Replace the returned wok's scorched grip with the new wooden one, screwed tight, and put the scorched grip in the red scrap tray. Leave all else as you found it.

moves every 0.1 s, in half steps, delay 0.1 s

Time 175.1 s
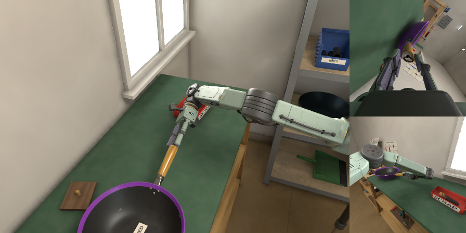C538 R493678440462530412558434453036e560626423

R501500498546464605500
R500500500544466601500e500498503
R500500500536470584500
R500500500525478562500
R500500500515488535500e502498501
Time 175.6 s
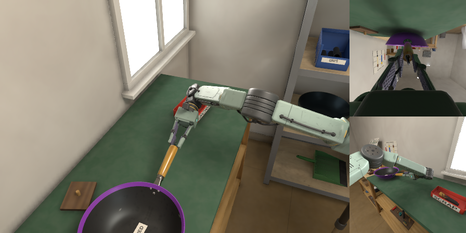C538 R493678440463530412593518467013e559626422

hold
R500500500
hold
R500500500498500496500
R500500500492506480500
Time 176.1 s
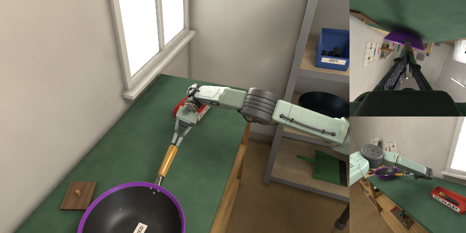C538 R493678440462530412591528470003e560625423

R500500500483514459500
R500500500469524429500
R500500500461530409500
R500500500458534400500
R500500500456536396500
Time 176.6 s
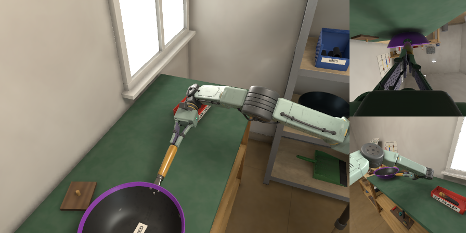C538 R493678440463530412583469454003e561624424

R500500500456534396500
R500500500455536393500
R500500500457534397500
R500502500456534396500
R500502500456534396500e498502499
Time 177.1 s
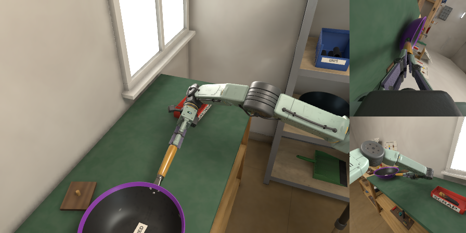C538 R493678440463529412507406466003e562622426

R500502500457534397500e496506492
R500500500457534397500
R500502500457534394500
R500502500457534394500
R500502500459534398530e500498500
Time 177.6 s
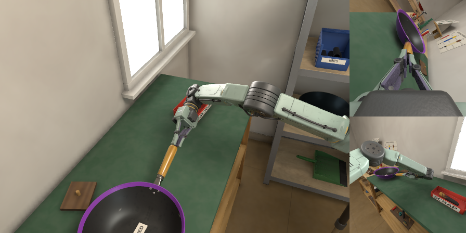C538 R493678440463529412423437512003e562622427

R500500500467528418500
R500500500477518442500
R500498500495504487500
R500500500514490529500
R500500500530476569500
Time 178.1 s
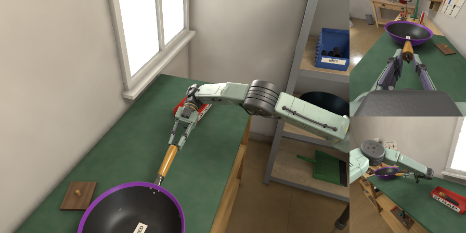C538 R493678440463529412407482533034e562621426

R500500500539468591500
R500500500544466601500
R500500500544466604500
R500500500543466603500
R500500500543464603500e492516487
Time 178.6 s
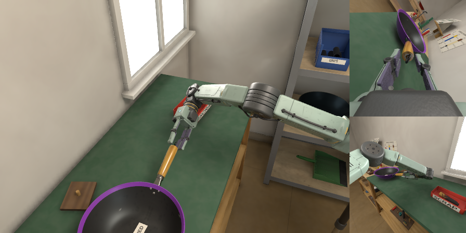C538 R493678440463530412450414492036e561623425

R500500500546464603500
R498500499544464604500
R500500500543464606500e501502498
R500500500544466604500
R500500500546466605500e501496498
